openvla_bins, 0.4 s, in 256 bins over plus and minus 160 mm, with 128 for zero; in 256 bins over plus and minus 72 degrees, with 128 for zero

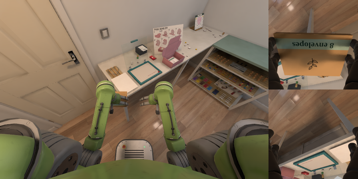R 132 94 641, 0 33 94, -100 0 0, 126, tips 19 -85 140, 18 85 140, -18 85 140, -18 -85 140. L -128 89 641, 0 33 95, -100 0 0, 126, tips 18 79 143, 18 -80 142, -18 -80 142, -18 79 143. Base. Head 0 56. Camera 731, 0 -57 -82

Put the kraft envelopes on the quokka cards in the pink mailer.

128 128 128 128 128 128 255 128 128 128 128 128 128 128 128 128 128 128 128 128 128 128 128 128 128 255 128 128 128 128 128 128 128 128 128 128 128 128 153 49 135 128 128
